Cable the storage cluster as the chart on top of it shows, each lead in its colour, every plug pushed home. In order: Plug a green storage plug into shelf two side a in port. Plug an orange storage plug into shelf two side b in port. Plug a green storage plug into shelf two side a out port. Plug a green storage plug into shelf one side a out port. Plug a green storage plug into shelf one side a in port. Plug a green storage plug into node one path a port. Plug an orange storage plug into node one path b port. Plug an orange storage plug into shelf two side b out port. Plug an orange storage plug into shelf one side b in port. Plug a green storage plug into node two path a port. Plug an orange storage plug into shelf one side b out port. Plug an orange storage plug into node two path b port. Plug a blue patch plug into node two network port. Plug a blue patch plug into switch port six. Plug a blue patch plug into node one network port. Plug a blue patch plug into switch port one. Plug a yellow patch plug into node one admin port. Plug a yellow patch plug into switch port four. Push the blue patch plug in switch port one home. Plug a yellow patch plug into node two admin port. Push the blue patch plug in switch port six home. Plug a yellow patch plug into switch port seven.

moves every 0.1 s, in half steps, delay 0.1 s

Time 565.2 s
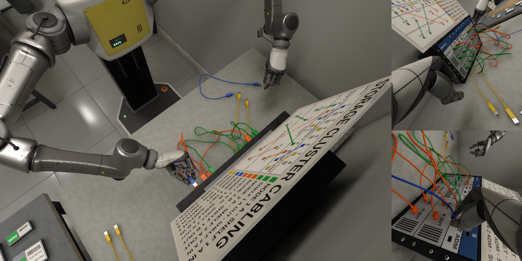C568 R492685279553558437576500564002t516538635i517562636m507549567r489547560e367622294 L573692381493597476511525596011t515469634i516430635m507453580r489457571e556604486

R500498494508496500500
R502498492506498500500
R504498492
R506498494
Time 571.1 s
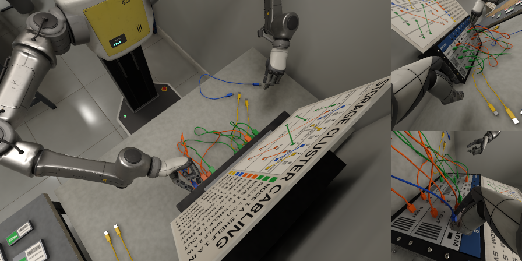C568 R495685274554561442575497566011t515531634i517568635m507547574r489546566e369626293 L573692381493597476511525596011t515469634i516430635m507453580r489457571e556604486

R474478528m500499504r500498504
R461472541500504500500i500499500
R453472549500512500500
R457484545502530500500i500499500m500501502
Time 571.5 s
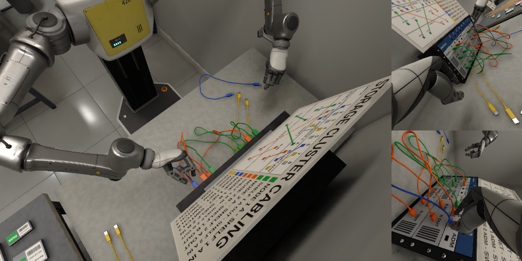C568 R489680281552561440577497564009t516533634i517569635m507546578r489543571e364619294 L573692381493597476511525596011t515469634i516430635m507453580r489457571e556604486

R461498537502548502500e536412513
R458508533502562504500e562422513
R454512533504570504500e568460507
R450518531504574504500e572498499
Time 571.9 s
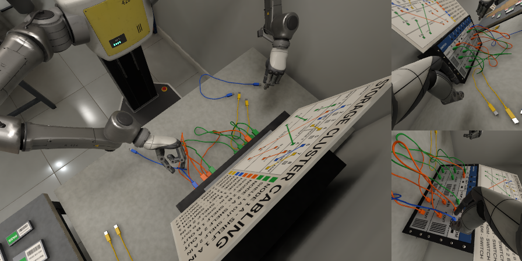C568 R480680288527563427595496532009t516533634i517568636m507547580r489543571e369603297 L574692381493597476511525596011t515469634i516430635m507453580r489457571e556604486

R448524531502574504500e586512497
R450526531502574502500e600516501
R454528531502574502500e604522504
R454534531502574502500e600534507
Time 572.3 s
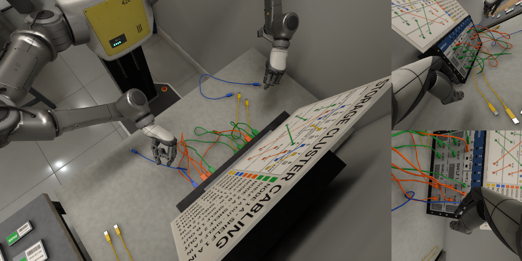C568 R467685294485566426597497478009t516533634i517568636m507547580r489543571e384603297 L573692381493597476511525596011t515469634i516430635m507453580r489457571e556604486

R452538531502574502500e598532513
R452538529502574500500e590528517
R452540527502574500500e584514523
R452544525502572500500e580498529
